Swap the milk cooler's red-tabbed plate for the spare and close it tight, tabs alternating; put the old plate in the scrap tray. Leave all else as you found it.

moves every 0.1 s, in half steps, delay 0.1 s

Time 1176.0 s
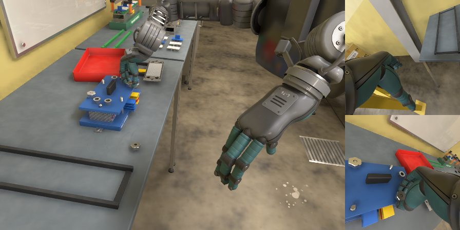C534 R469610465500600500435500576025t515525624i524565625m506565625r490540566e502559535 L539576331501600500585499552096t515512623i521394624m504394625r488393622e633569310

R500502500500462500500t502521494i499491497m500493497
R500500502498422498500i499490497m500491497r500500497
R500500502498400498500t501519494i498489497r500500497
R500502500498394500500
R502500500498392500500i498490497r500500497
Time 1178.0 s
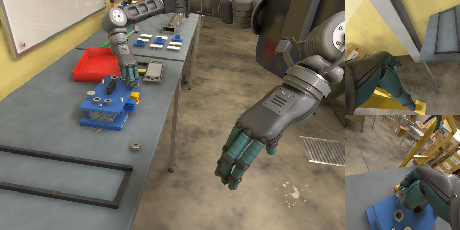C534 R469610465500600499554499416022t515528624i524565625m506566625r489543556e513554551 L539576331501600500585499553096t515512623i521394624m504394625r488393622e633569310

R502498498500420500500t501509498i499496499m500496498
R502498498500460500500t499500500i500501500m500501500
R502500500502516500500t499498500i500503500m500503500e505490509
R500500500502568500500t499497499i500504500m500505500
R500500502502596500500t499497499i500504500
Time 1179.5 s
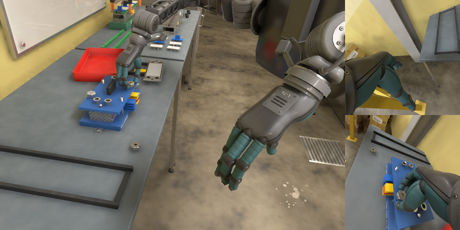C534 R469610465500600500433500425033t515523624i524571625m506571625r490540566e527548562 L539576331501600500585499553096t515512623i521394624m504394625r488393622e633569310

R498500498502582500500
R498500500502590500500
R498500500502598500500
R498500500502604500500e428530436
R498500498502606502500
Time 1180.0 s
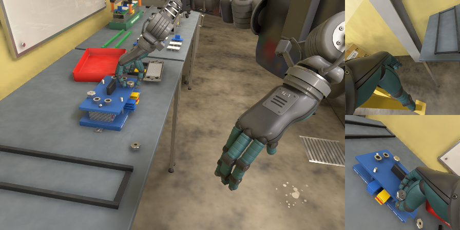C534 R469610465500600499400500497033t515523624i524571625m506571625r490540566e519552556 L539576331501600500585499553096t515512623i521394624m504394625r488393622e633569310

R498498498504606502500t500503500i500495500m500496500
R500500500504606500500e435526413
R502502500504590498500t500503500i500495500m500496500
R502502502504550500500t500503500i500495500m500496500e475506461
R502502502502516500500i500498500m500496500
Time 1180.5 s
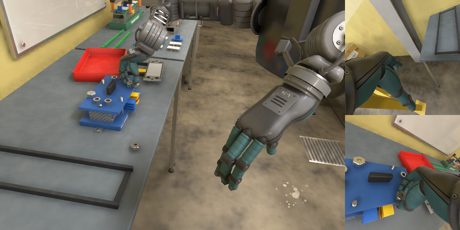C534 R469610464499600500434500575026t515526624i524566625m506567625r490540566e502559536 L539576331501600500585499553096t515512623i521394624m504394625r488393622e633569310

Rt500499500m500499500
R502502500500500498500t501508499i499496499m500498499r500500499
Rt502515496i498492497m499495497r500500497
R500500500t502516495i498491497m499494497
R500500500500484500500t501513497m500494498r500500497
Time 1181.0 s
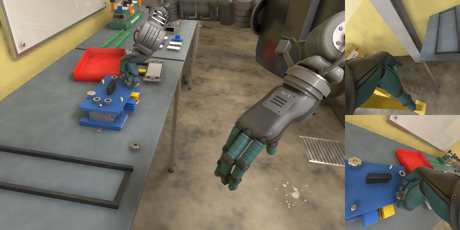C534 R469610465500600500436500577023t515528624i524565625m506565625r490540564e501559534 L539576331501600500585499552096t515512623i521394624m504394625r488393622e634569310

R500500500500444500500i499491498r500500497
R500500500498410498500
R502500500498398498500r500500497
R502500500498396500500t501514497r500501497
R502500500496394500500t501516496i498490498m500493498
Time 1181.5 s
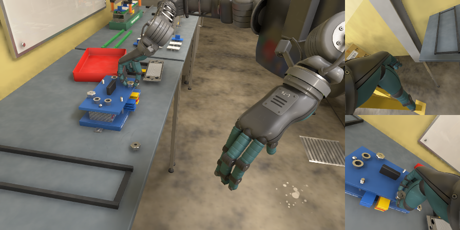C534 R469610465500600501403500523022t515528624i524565625m506565625r490540560e509555546 L539576331501600500585499552096t515512623i521394624m504394625r488393622e634569310

R502500500496396500500t501518495i498489497m500492497r500501498
R502500498496404500500t501518494r500501498
R502500498498410498500i498488496
R502500498498416498500m499491497r500501499e526494519
R500498498496422500500
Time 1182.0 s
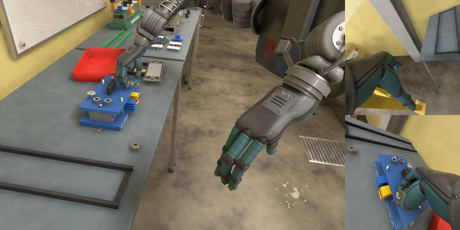C534 R469610465500600501421500439022t515528624i524565626m506565625r490542556e526548561 L539576331500600500585499553096t515512623i521394624m504394625r488393622e634569310

R500498500496426500500
R500498500498426500500
R500498498500424500500
R500498498500420500500t501516495i498491497m501493497
R500498500498412500500t501519495i498490497m500492497
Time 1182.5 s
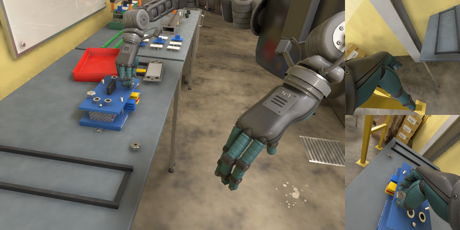C534 R469610465500600500478500402021t515528624i524564625m505564625r490543556e525549561 L539576331501600500585499553096t515512623i521394624m504394625r488393622e633570310

R500498500498406500500
R500498498498400502500e439516447
R500498498500396502500
R500498498500394500500
R500498498500404500500t500513496i499492498m500495498e446512432
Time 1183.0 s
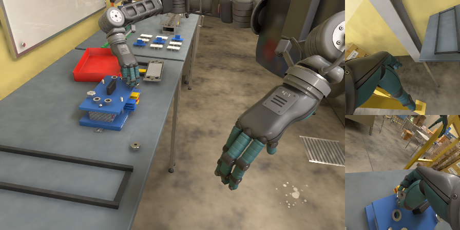C534 R469610465500600500562500422021t515528624i524565626m505564625r490543556e512554549 L539576331501600500585499552096t515512623i521394624m504394625r488393622e633569310

R500498498500440500500t500504499i500498499m500498499
R500498500500486500500t500499500i500501500m500502500
R500500500502542502500t499497500i500503500m500504500
R500500500502582502500t499495500i500506500m500506500
R500500502502600500500i499506500m500505500r500498505
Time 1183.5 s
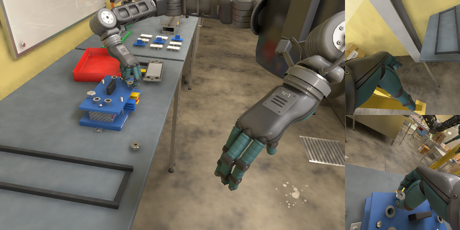C534 R469610464500600500573500432027t515525624i524567626m505567625r490543556e506555542 L539576331501600500585500552096t515512623i521394624m504394625r488393622e633569310

R502502502500604498500i500504500m501503500r500499505
R500502502500604500500t500499500i500501500r500499505
R500502502500600500500t500501500m501501500r500499505
R502500500500590500500r500499505
R502500500500580500500
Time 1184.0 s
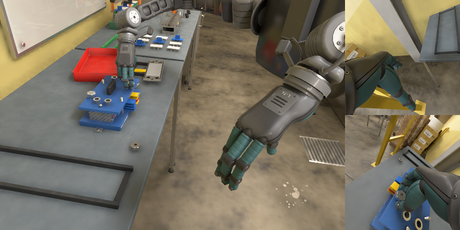C534 R469610465500600500490500401034t515522624i524572626m506571625r490540563e521550558 L539576331501600500585499552096t515512623i521394624m504394625r488393622e633569310

R502500498500574500500
R502500500500574500500
R502500500500574500500
R500500500500576500500
R498500498502580500500
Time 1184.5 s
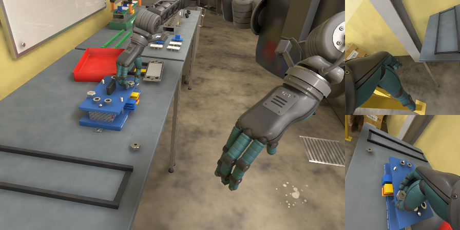C534 R469610465500600500429500430034t515523624i524572626m506571625r490540566e527548562 L539576331501600500585499553096t515512623i521394624m504394625r488393622e633569310

R498502500502586500500
R498502500502594500500
R498500500502602500500e433526446
R498498498502604502500
R498500498502604502500t500505500i500494500m500495500e426526420
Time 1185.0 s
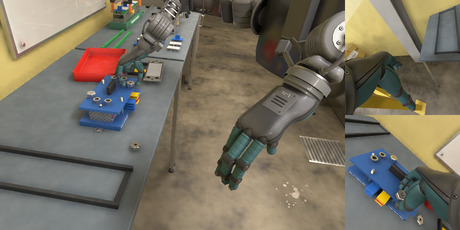C534 R469610465500600499400500506034t515523624i524572626m506571625r490540566e517552555 L539576331501600500585499553096t515512623i521394624m504394625r488393622e633569310

R500502500504604500500
R500498500504598500500t500505500i500494500m500495500
R502500500504562500500t501500500i500494500m500495500
R500502502502524500500t501499500i500499500m500495500
Rt501505499i499496499m500498499
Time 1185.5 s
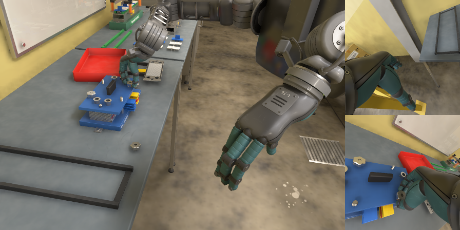C534 R469610464499600500431499573025t515525625i524565626m507566626r490540566e502559536 L539576331501600500585500553096t515512623i521394624m504394625r488393622e633569310

R502502500500500498500t501515497i499494498m499496498r500500498
Rt501523494i499491497m499494497r500500497
R500500500500492500500i499490497m499492497
R500500502500458500500t501521493i498488496m500490496r500500497
R500500502498420498500r500500497
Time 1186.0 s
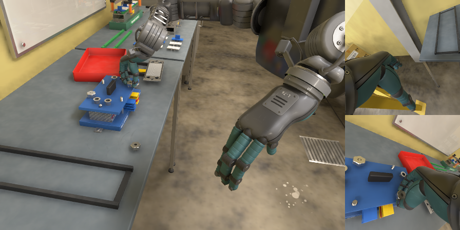C534 R469610464499600500428499569022t515528624i524565626m506566625r490540563e502559536 L539576331501600500585499553096t515512623i521394624m504394625r488393622e633569310

R500500502498400498500
R502500500498396500500i498489497r500500497
R502500500498396500500
R502500500498396500500r500501497
R502498500496402500500
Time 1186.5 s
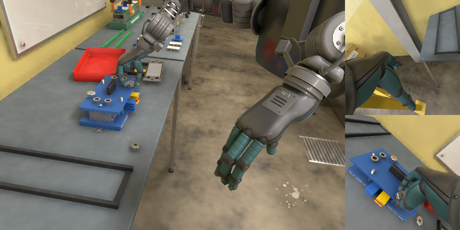C534 R469610465500600501401500486022t515528624i524565626m506565625r490540559e517553554 L539576331501600500585499552096t515512623i521394624m504394625r488393622e633569310

R502498500496408500500
R500498500496416500500t501520494r500501499
R500498498496422500500
R500498498498426500500
R500498500498426500500r500501499
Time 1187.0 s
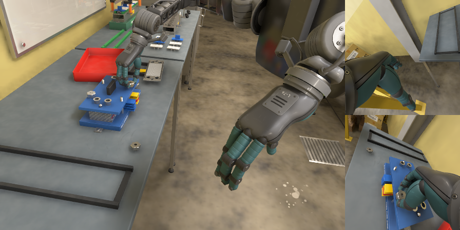C534 R469610465500600500440500420022t514528624i524565626m506566625r490542557e527548562 L539576331501600500585499553096t515512623i521394624m504394625r488393622e633569310

R498498500498424500500
R498498498498420500500
R498498498500412500500
R500498498500404500500
R500498498498400500500e439520447
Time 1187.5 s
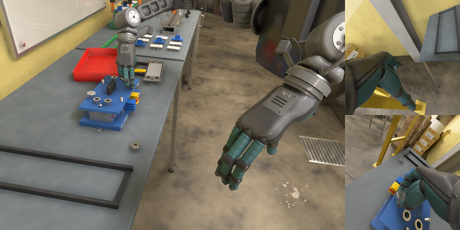C534 R469610465500600500510500400022t514528624i524564626m506566625r490543556e521550558 L539576331501600500585499553096t515512623i521394624m504394625r488393622e633569310

R500498498498396500500
R500498498500394502500e437514431
R500498498500402500500t501516496i499492498m500493498
R500496498500436500500t500505499i500497499m500498499
R500498498502480500500t500499500i500501500m500501500
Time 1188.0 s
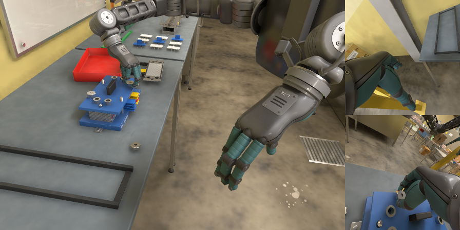C534 R469610465501600499583499445023t515527624i524564626m506565625r490543556e506555542 L539576331501600500585499553096t515512623i521394624m504394625r488393622e633569310

R500500500502536500500t499497500i500503500m500504500
R500500500502580500500t499496500i499505500m500506500
R500500502502602500500t500496499i499507499m500505500r500498504
R502500502502604500500t500498500r500497506
R502502502502604500500i500502500r500498508
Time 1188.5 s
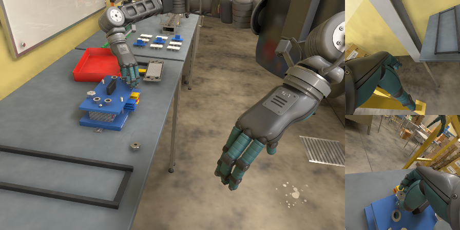C534 R469610465500600500544500410034t514522624i523571625m506571625r490542558e512554549 L539576331501600500585499552096t515512623i521394624m504394625r488393622e633569310

R500500500500600500500
R502500500500590500500t501500500r500500504
R502500500500580500500i500499500
R502500500500576500500
R500500500500574500500r500500501
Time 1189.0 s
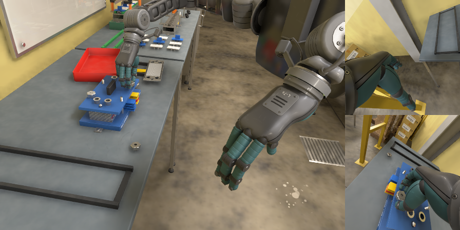C534 R469610465500600500463500407034t515522624i524572626m506572625r490540565e525549561 L539576331501600500585499553096t515512623i521394624m504394625r488393622e633569310

R500500500500574500500
R500502500500576500500
R500502500500580500500
R500500498502584500500
R498500498502592500500
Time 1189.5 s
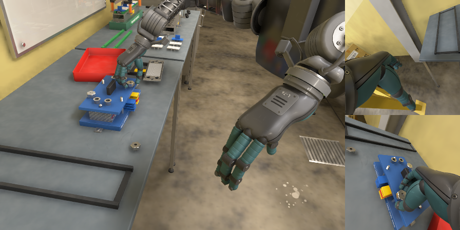C534 R469610465500600500412500453034t515522624i524571625m506572625r490540566e526548561 L539576331501600500585499553096t515512623i521394624m504394625r488393622e633569310

R498500500502600500500e435526445
R498500500502604500500
R498500500504604500500t500504500i500496500m500497500e424526418
R500502500504604500500t500505500i500495500m500495500
R500498500504602502500t500505500i500495500
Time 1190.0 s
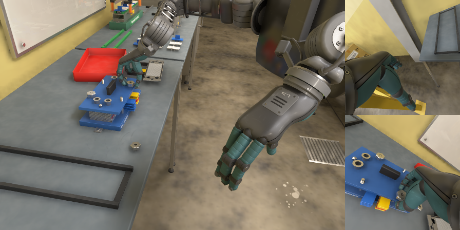C534 R469610465500600499409500541031t515524624i524569626m507570625r490540566e510555547 L539577331501600500585499553096t515512623i521394624m504394625r488393622e634569310

R502500500504572500500t500505500i500494500m500495500
Rt500499500i500495500m500495500
Rt500502499i500498499m500499499
R500502502500500500500t501510497i499495498m500496498r500500498
Rt502519494i499493497m499494497r500500497
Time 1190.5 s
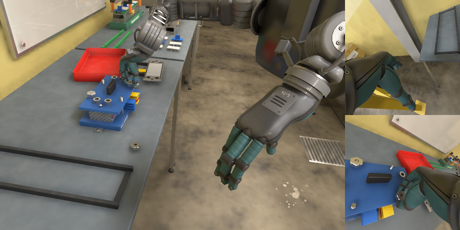C534 R469610465499600500433499574025t515526624i524565626m507566625r490540566e502559535 L539576331501600500585499552096t515512623i521394624m504394625r488393622e633569310

R502500500500498500500t502521494i498491497m499492497
R500500500500466498500r500500497
R500500500498426498500i498490497r500500497
R500498502498402500500t502513497i499492498m500494498
R500498502498396500500r500500497
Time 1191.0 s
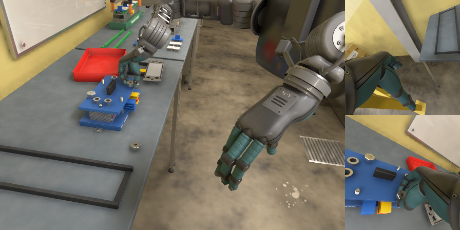C534 R469610465500600500412500547021t516529624i524565625m505565625r490540561e505557541 L539576331501600500585499552096t515512623i521394624m504394625r488393622e633569310

R500500500498396500500t500515496i499491498
R500500498496396500500t500518495m500493498r500501497
R502498498496400500500t500519494i498490497
R500498498496408500500r500501498
R500498498498414500500m501492497r500501498
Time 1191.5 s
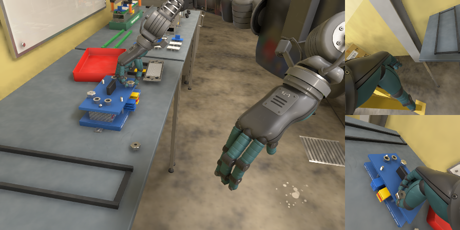C534 R469610465500600500410500457021t516529624i524565625m505565625r490541558e523550559 L539576331501600500585499552096t515512623i521394624m504394625r488393622e633569310

R500498498498420500500
R498498498498424500500
R500498498498426500500i499490497r500501500
R500498498498426500500
R500498498498424500500
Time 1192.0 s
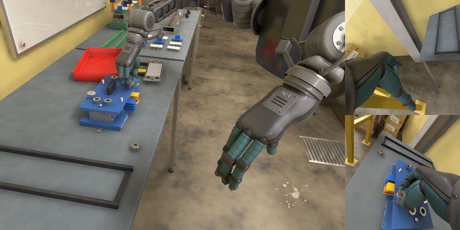C534 R469610465500600500460500409022t515528624i524565625m506565625r490542556e527548562 L539576331501600500585499553096t515512623i521394624m504394625r488393622e633569310

R500498498498416500500
R500498498500406500500
R500498498500400500500t500516495i499491497m500493497e440518449
R500498498498396500500t500518494i498490497
R500498498498394500500m500492497e435516431
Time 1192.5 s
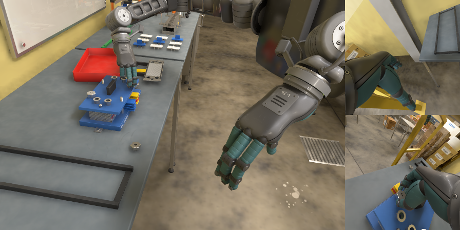C534 R469610465500600500539500408022t516528624i524565625m506565625r490543556e516552554 L539576331501600500585499553096t515512623i521394624m504394625r488393622e633569310

R500498498500396500500t500517495i498491497m500493497
R500496498502424500500t500508498i500496499m500497499
R502498498502466500500t500499500i501500500m500501500
R502498500502522500500t499497500i500503500m500503500
R500498500502574500500t499496500i500505500m500505500
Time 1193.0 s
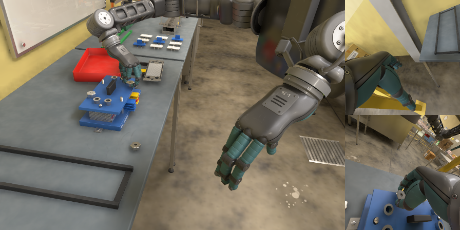C534 R469610464501600499585499447024t516526624i525566625m506565625r490543556e504556540 L539576331501600500585499552096t515512623i521394624m504394625r488393622e633569310

R500500502502604500500m500505500
R502502504502612500500
R502502502502606500500i500501500r500499502
R502500500500600500500r500499505
R500500500500592500500t500499500i499501500r500499505
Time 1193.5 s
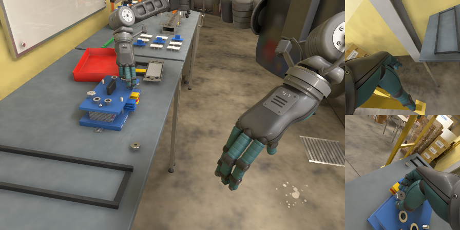C534 R469610465500600501510500400032t515523624i525570625m507571625r490542557e518552555 L539576331501600500585499552096t515512623i521394624m504394625r487393622e633569310

R502500502500582500500r500499506
R502500500500576500500r500499505
R502502500500574500500r500499504
R502502500500574500500
R500502500502576500500
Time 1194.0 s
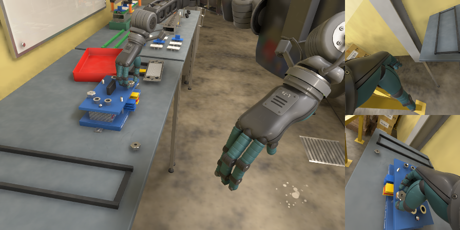C534 R469610465500600500440500420033t515522624i524571625m507571625r490540565e527548562 L539576331501600500585499553096t515512623i521394624m504394625r488393622e633569310

R500500498502578500500
R498500498500586500500
R498500500500596500500
R498500500502604500500e433528444
R498500500504610500500t500505500i500495500m500496500
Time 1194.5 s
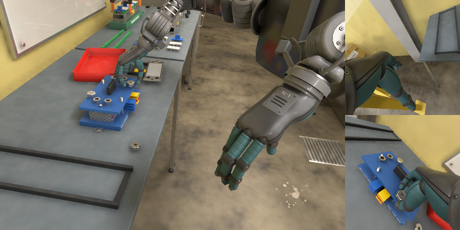C534 R469610465500600499401500486034t515522624i524571625m507571625r490540566e521551558 L539576331501600500585499553096t515512623i521394624m504394625r488393622e633569310

R498500498504612502500e419528415
R500500500504604502500i500495500m500496500
R500498500504566500500t500504500i500495500m500496500
R500500500502526498500t500499500i500495500m500501500
Rt500504499i500498499m500498499
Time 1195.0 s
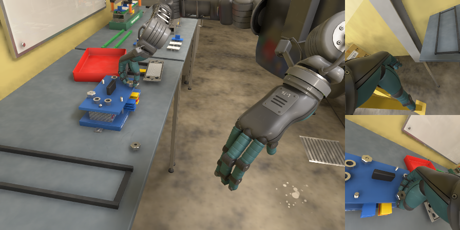C534 R469609464499600500421500561025t515526624i524566626m507567625r490540566e504557540 L539576331501600500585500553096t515512623i521394624m504394625r488393622e633569310

R502502502t501512497i499496498m500495498r500500498
R502502500502492500500r500500497
R500502500500454500500t501509498m500497499
R500500502498414498500t501510498i499495499m499496499r500500497
R502500504498394498500t502512497i499494499m500495499r500500497
